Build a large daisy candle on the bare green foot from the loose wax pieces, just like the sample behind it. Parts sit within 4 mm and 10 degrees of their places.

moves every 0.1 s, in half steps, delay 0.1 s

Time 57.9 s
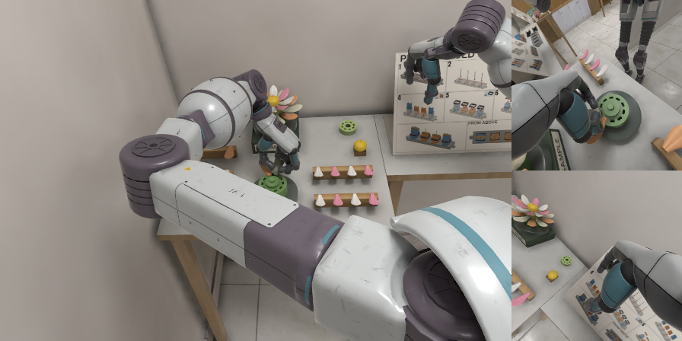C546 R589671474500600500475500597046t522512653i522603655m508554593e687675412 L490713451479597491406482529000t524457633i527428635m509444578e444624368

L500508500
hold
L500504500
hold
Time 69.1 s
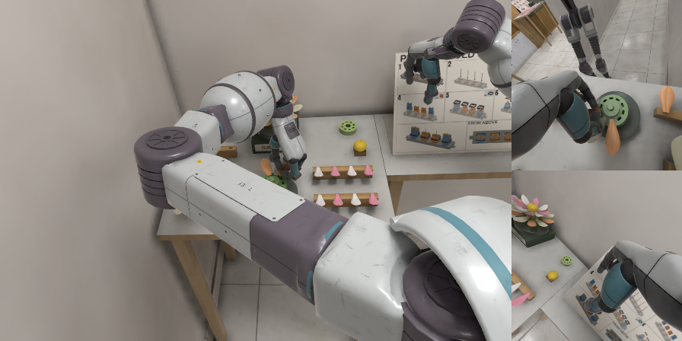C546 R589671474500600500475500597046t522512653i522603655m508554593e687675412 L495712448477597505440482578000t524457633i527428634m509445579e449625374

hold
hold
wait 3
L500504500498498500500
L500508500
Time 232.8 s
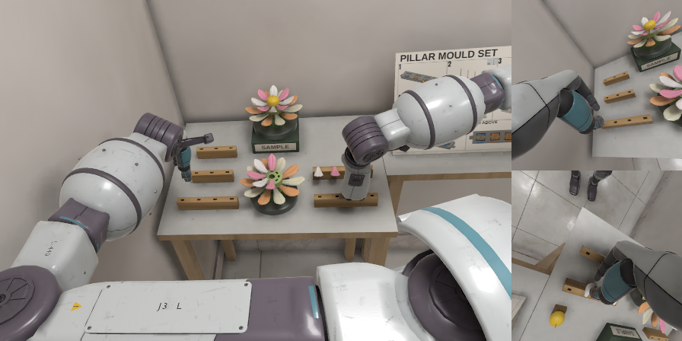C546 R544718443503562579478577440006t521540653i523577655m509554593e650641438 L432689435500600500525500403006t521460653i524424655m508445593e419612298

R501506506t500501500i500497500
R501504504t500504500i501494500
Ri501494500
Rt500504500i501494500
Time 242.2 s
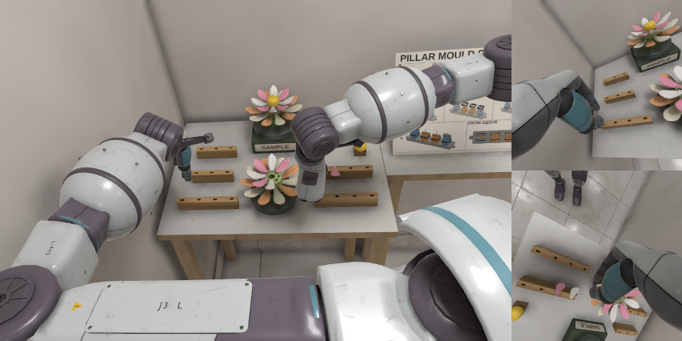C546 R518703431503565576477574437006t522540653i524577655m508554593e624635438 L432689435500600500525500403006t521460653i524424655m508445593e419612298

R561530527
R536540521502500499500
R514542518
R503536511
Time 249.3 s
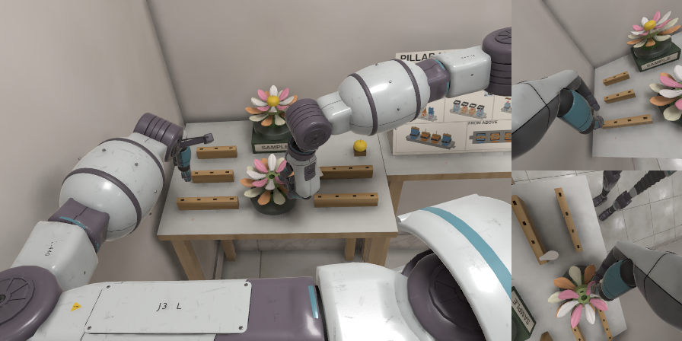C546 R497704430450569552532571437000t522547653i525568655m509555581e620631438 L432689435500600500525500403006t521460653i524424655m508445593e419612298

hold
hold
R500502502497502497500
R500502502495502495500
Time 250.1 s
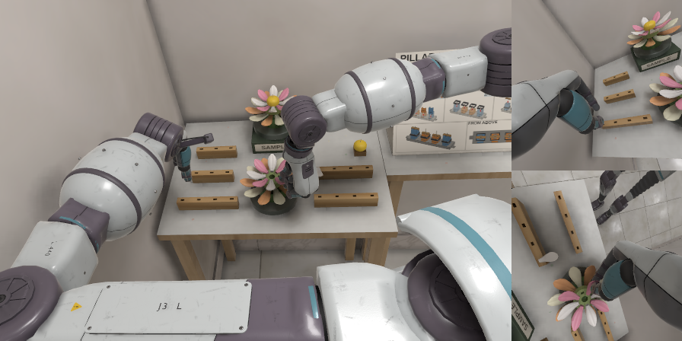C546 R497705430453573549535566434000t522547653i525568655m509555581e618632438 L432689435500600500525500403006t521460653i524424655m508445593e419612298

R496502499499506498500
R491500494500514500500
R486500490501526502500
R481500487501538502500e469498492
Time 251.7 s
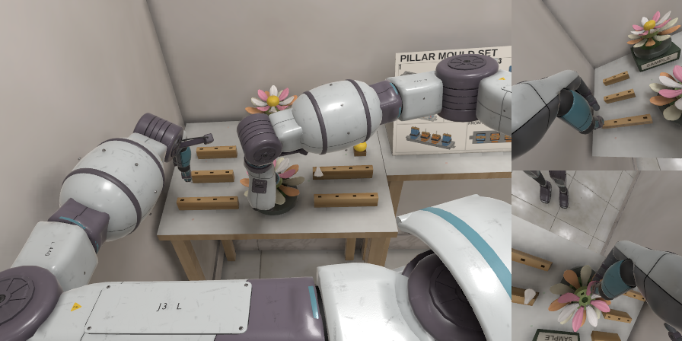C546 R486705426504571570476569432000t521547653i524569655m509555581e594638429 L432689434500600500525500403006t521460653i524424655m508445593e419612298

Rt501499500i500501500
Rt500496500i499503500
Rt500494500i499506500m500500503
Rm500498505
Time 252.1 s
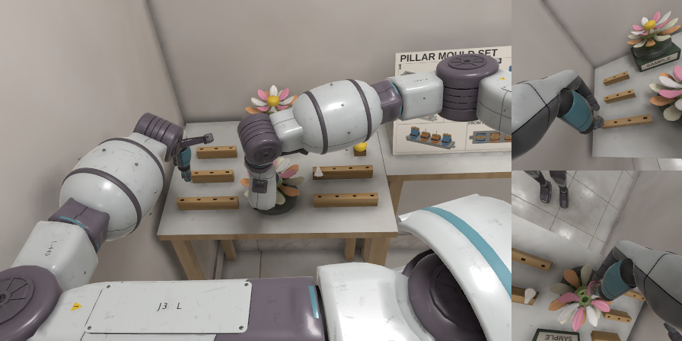C546 R486705427504571570476569432000t521544653i524571655m509555581e595638429 L432689435500600500525500403006t521460653i524424655m508445593e419612298

Rm500498506
Rm500498505
Rm500499504
R500498500m500500503
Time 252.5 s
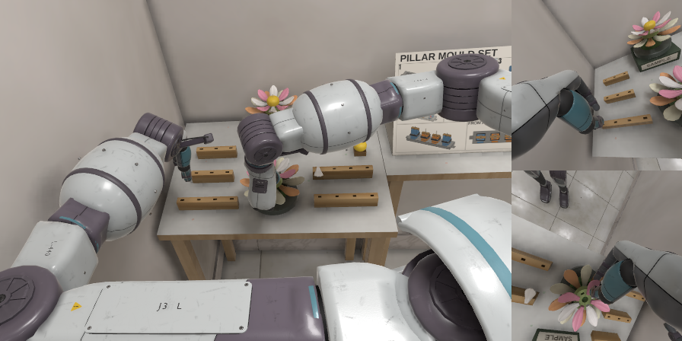C546 R486705427504571570476569432004t521540653i524576655m509553587e595638429 L432689435500600500525500403006t521460653i524424655m508445593e419612298

R499494496m500500503
R498490489m500501502
R500482482m500501502
R507476479
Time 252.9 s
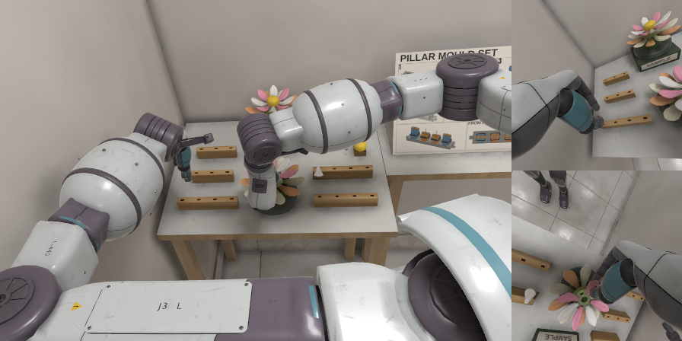C546 R486704426504571570476569432004t521540653i524576655m509553591e594638429 L432689435500600500525500403006t521460653i524424655m508445593e419612298

R526480488502500499500m500501502
R548490506504500499500m500501501
R572502526508498500500
R591512541511498498500
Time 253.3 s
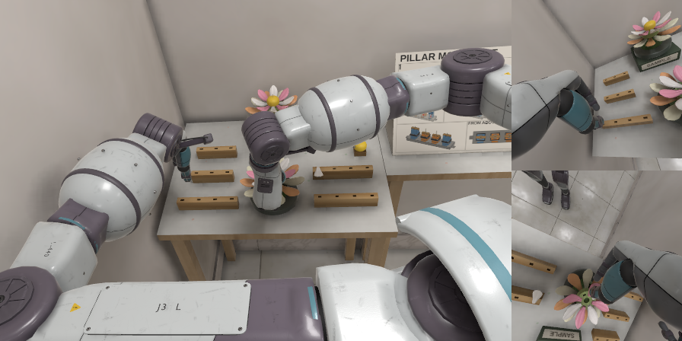C546 R491700423504569572476570433005t521540653i524576655m509554593e599636431 L432689434500600500525500403006t521460653i524424655m508445593e419612298

R598518545509498498500e592494529
R594520544509498498500
R579526540509500498500
R559532535506500499500
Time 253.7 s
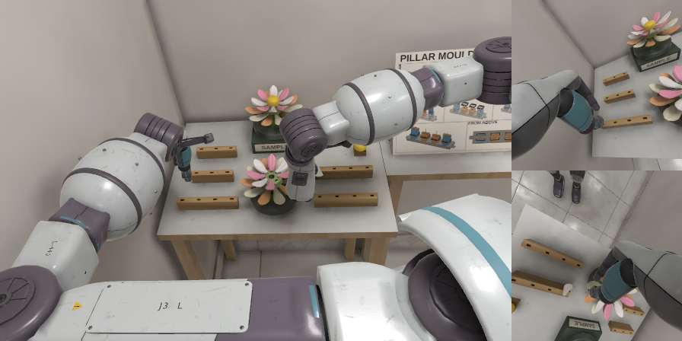C546 R511703433503564577478575438005t521540653i524576655m509554593e618636437 L432689435500600500525500403006t521460653i524424655m508445593e419612298

R535540527502500499500
R516544520
R503536511
R500522508
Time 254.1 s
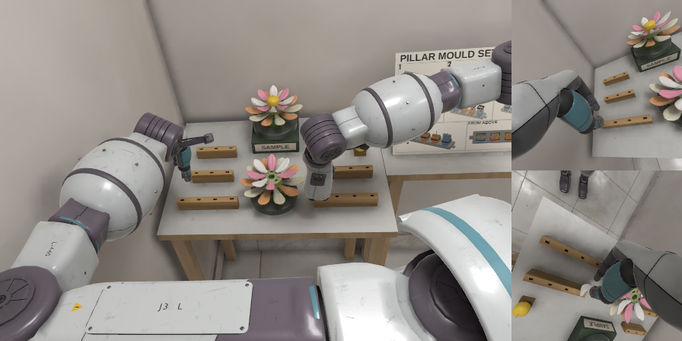C546 R520711439503562578478577440005t521540653i524576655m509554593e627639438 L432689434500600500525500403006t521460653i524424655m508445593e419612298

R499510504
R500504500
hold
hold
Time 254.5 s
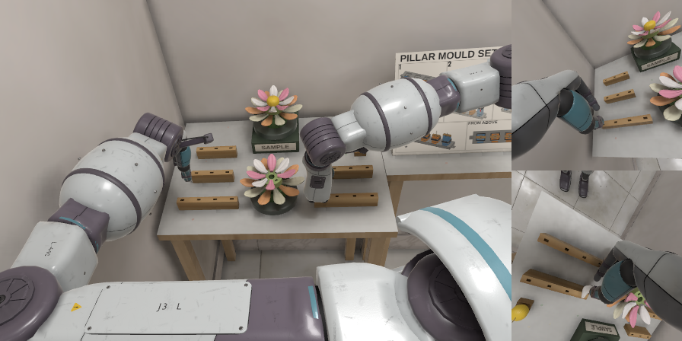C546 R520714440503562579478577440005t521540653i524576655m509554593e627640437 L432689435500600500525500403006t521460653i524424655m508445593e419612298

hold
R501504504
R502508511
R502514517
R501518521
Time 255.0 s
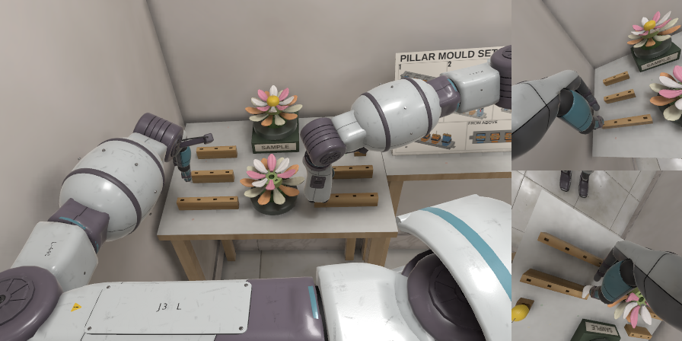C546 R520715441503562579478577440005t521540653i524576655m509554593e627641437 L432689435500600500525500403006t521460653i524424655m508445593e419612298

R501518521
R502514519502500500500
R501510513
R500506508t500502500i500497500
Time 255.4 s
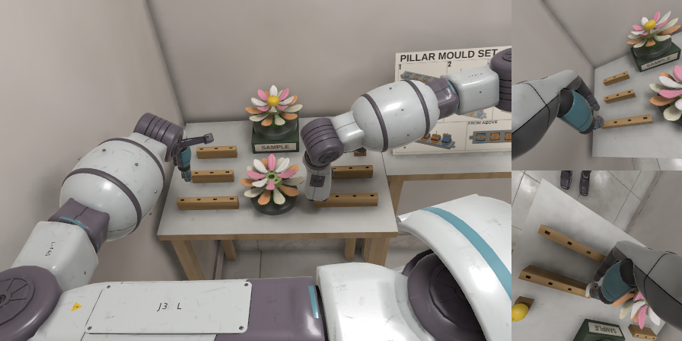C546 R520719445503562579478577440005t521540653i524576655m509554593e628642437 L432689435500600500525500403006t521460653i524424655m508445593e419612298

Rt500505500i501494500
Rt500505500i501494500
Rt500505500i501493500
Rt500505500i501494500
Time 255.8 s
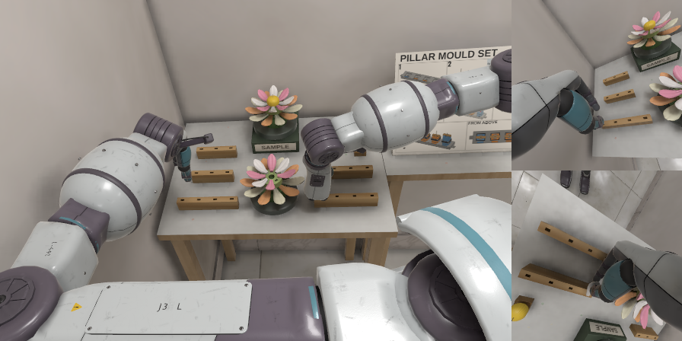C546 R520720446503561579478577441000t521544653i524570655m509554593e628643437 L432689435500600500525500403006t521460653i524424655m508445593e419612298

Rt500501500i500496500
Rt500504498i500496498m500500499
R500498500t501508497i501492496m500500496
R500496500t501512495i502490495
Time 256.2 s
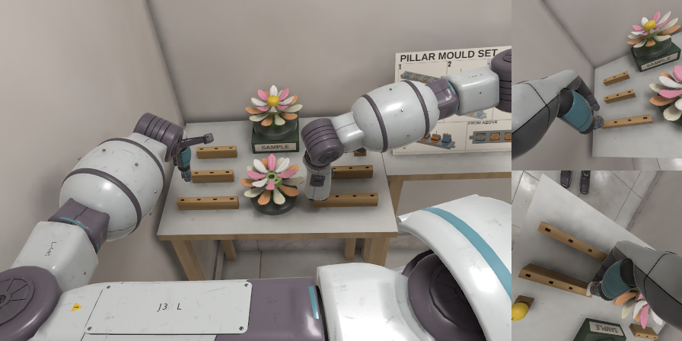C546 R520720446503561579478577441000t521545654i525567656m509554593e628643437 L432689434500600500525500403006t521460653i524424655m508445593e419612298

R500488500t501511496m500500496
R499478498t501511497i502489497m500500496
R497462495500496500500m500500496e499474506
R492448492498492500500m500500496e500464508
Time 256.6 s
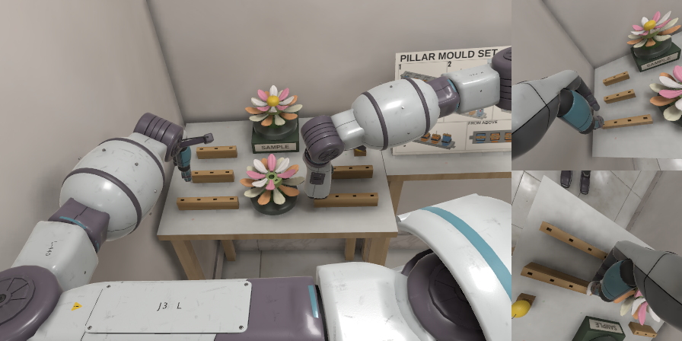C546 R520717447503561579478578441000t521547652i525567655m509555588e628641437 L432689435500600500525500403006t521460653i524424655m508445593e419612298

R485430486498482500500m500500496
R476422480498474500500
R467424473498462500500m500500496
R459438465496452499500
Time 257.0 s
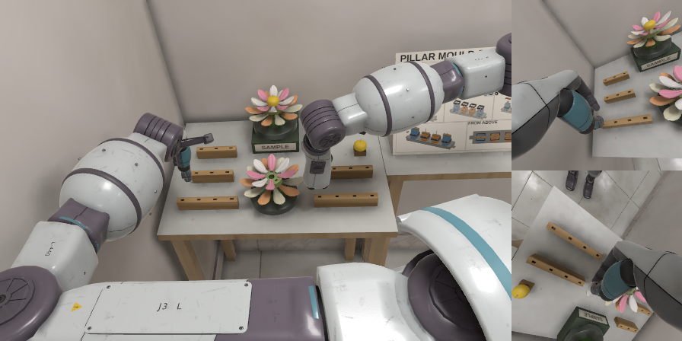C546 R517703443493562578486577438000t521546653i525566655m509555583e628633439 L432689435500600500525500403006t521460653i524424655m508445593e419612298

R450464461496442499500
R443488457496438499500m500501498
R449506463497444497500
R458516471499454498500e478498497
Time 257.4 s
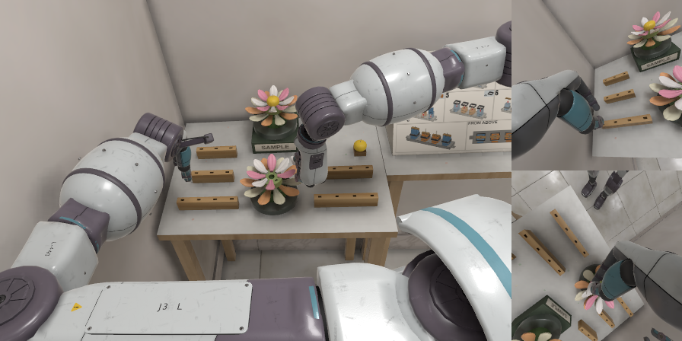C546 R504695433460565565516575436000t521546653i525566655m509555579e623628439 L432689434500600500525500403006t521460653i524424655m508445593e419612298

R474524481498470500500
R488526491500486500500
R497522497
R499514498500498500500
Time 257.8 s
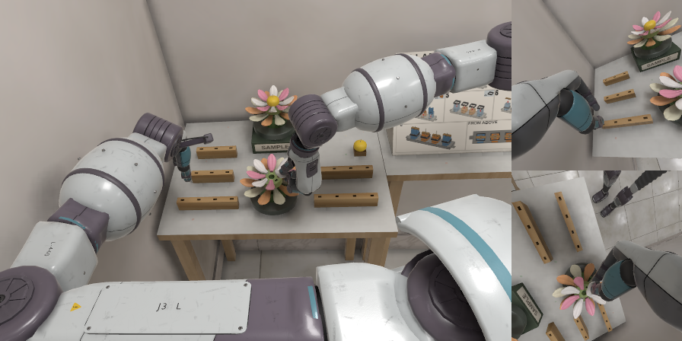C546 R498699430449565556529574439000t521546653i525566655m509556579e621629439 L432689434500600500525500403006t521460653i524424655m508445593e419612298

R500508500
hold
Rt502511496
hold
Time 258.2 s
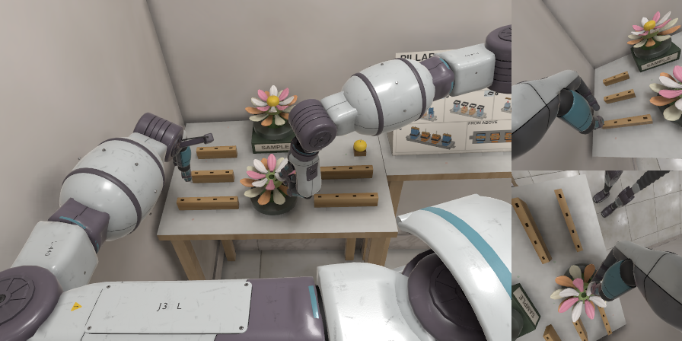C546 R498701429449565556529574440000t521546653i525566655m509556579e621630438 L432689435500600500525500403006t521460653i524424655m508445593e419612298

hold
hold
hold
R500504500496500499500
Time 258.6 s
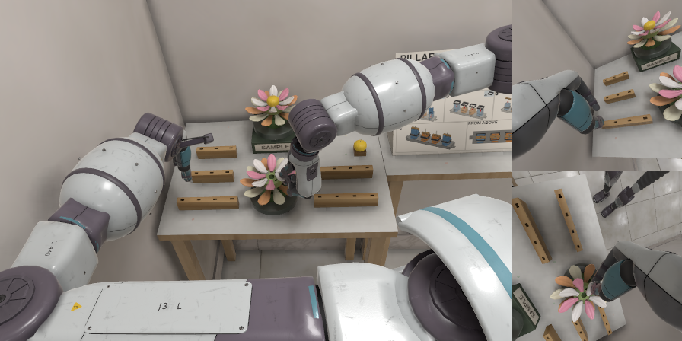C546 R498701429449565556529574440000t521546653i525566655m509556579e621630438 L432689435500600500525500403006t521460653i524424655m508445593e419612298

R498508500494502499500
R498510500
R498508500498500500500
R500506502498500500500
